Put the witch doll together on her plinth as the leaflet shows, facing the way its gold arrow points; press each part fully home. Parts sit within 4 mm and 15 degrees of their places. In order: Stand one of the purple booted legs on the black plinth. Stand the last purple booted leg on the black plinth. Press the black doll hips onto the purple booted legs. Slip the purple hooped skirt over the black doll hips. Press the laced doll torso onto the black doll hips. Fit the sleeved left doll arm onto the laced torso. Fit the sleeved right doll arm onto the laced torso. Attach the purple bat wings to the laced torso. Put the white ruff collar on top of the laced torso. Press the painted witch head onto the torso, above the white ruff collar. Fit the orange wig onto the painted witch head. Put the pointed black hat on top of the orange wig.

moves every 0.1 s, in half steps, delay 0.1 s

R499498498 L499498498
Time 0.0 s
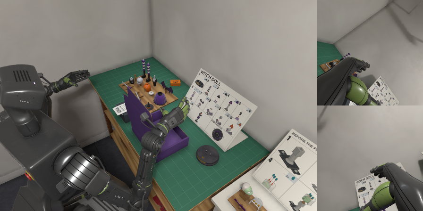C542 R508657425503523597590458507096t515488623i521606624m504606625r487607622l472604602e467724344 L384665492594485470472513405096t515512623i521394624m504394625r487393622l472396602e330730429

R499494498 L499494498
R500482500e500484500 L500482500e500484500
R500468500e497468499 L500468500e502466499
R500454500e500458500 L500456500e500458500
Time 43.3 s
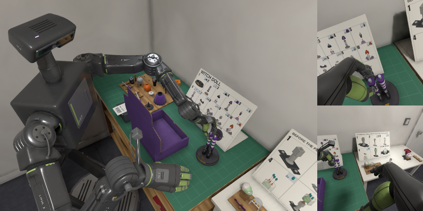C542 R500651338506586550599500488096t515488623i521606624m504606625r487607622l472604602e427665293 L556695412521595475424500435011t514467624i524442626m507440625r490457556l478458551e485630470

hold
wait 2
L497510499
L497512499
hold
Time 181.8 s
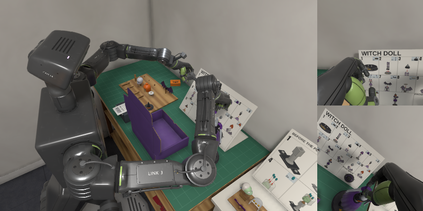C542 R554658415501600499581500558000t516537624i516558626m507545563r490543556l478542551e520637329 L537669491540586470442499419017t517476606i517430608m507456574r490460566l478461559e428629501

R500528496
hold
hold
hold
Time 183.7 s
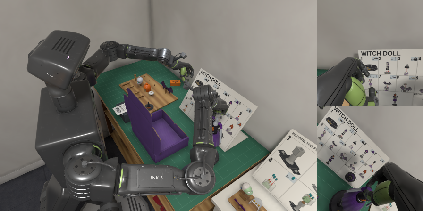C542 R553667414505600499577497563000t516536624i516558625m507545563r490543556l478542551e520642326 L538669490540586470442499419017t517476606i517430608m507456574r490460566l478461559e428629501

hold
hold
R499502498
R499506498t500508498i501492498
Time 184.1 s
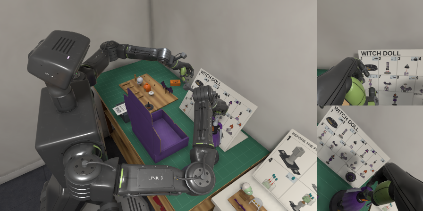C542 R553667414505600499577497563000t516536624i516558625m507545563r490543556l478542551e520642326 L538669490540586470442499419017t517476606i517430608m507456574r490460566l478461559e428629501

Rt500503499i500497499
R498500497t500499500i500501500
Rt500497500i500503500
Rt500495500i499505500
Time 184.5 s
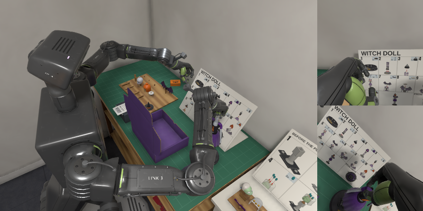C542 R553668414505600499577497563002t515535624i516559626m507545563r490543556l478542551e520643326 L538669490540586470442499419017t517476606i517430608m507456574r490460566l478461559e428629501

Rt500493500i499506500m500498503r500498503l500498504
Rt500495500m500499503r500499503l500499503
Rt500498500i500502500m500499507r500498507l501498505
R498496497r500500504l501500503
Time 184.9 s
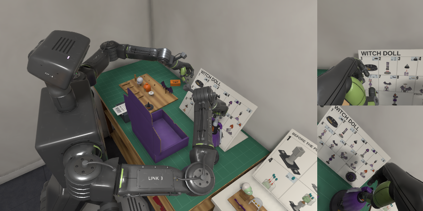C542 R553668414505600499577497563010t515529625i515565626m507544565r490542558l478540554e520643326 L538669490540586470442499419017t517476606i517430608m507456574r490460566l478461559e428629501

R500486496m499500503r500500504l500500503e502488499
R502476495m499500502r500500502l500500502
R504476491m500500502r500500502
R507480487m500500502r500500502l501500501
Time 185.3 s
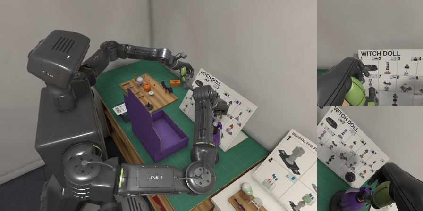C542 R554665414505600499577497563011t515529625i515565626m506543571r490541564l478540558e520640325 L538669490540586470442499419017t517476606i517430608m507456574r490460566l478461559e428629501

Rm500500502l501500501
Rm500500502r500499501
R498498497m500500502l500499501
hold
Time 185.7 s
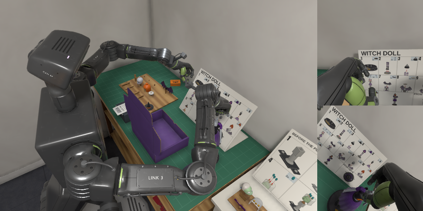C542 R555664412505600499577497563011t515529625i515565626m506543574r490540566l479539559e520640325 L538669490540586470442499419017t517476606i517430608m507456574r490460566l478461559e428629501

Rt499505500i500494500
hold
Rt500505500i501494500
Rt500505500i500495500
Rt501510497i502488496m500500499r500500499l501501499
